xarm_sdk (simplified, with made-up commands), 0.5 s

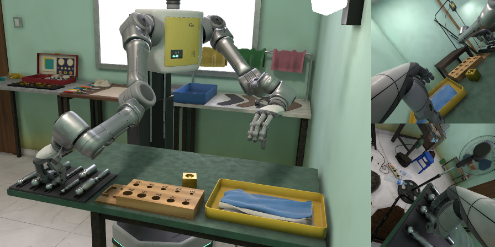R 338 -732 812, -17 31 -94, -87 -50 -1, 28, tips 15 28 134, 25 73 135, 6 71 135, -11 43 71. L 716 -213 928, 13 -48 -87, -24 84 -49, 93, tips 10 4 133, 25 -106 136, 6 -106 136, -11 -107 132. Base. Camera 1356 -1152 1303, -69 66 -28, 69 73 2
right.set_servo_cartesian([338.3, -731.8, 811.7, -179.7, 20.4, -60.2])
right.set_gripper_position(228)
right.move_thumb(14.9, 28.2, 134.0)
right.move_index(25.3, 73.2, 135.2)
right.move_middle(6.3, 71.2, 134.6)
right.move_ring(-10.7, 43.5, 71.3)
left.set_servo_cartesian([715.9, -212.8, 927.6, -150.3, -0.1, -164.1])
left.set_gripper_position(766)
left.move_thumb(9.7, 3.8, 133.5)
left.move_index(25.4, -106.0, 135.8)
left.move_middle(6.3, -105.8, 135.6)
left.move_ring(-11.5, -106.6, 131.7)
base.move(0.0, 0.0, 0.0)

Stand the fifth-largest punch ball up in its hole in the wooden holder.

right.set_servo_cartesian([338.1, -732.5, 807.0, -179.6, 20.3, -60.2])
right.set_gripper_position(199)
right.move_thumb(15.9, 33.2, 134.0)
right.move_index(25.3, 69.2, 135.2)
right.move_middle(6.6, 72.7, 135.1)
right.move_ring(-11.6, 43.4, 71.1)
left.set_servo_cartesian([716.0, -212.5, 927.6, -150.3, -0.2, -164.1])
left.set_gripper_position(770)
left.move_thumb(9.6, 4.0, 133.4)
left.move_middle(6.3, -105.9, 135.6)
left.move_ring(-11.4, -106.8, 131.7)
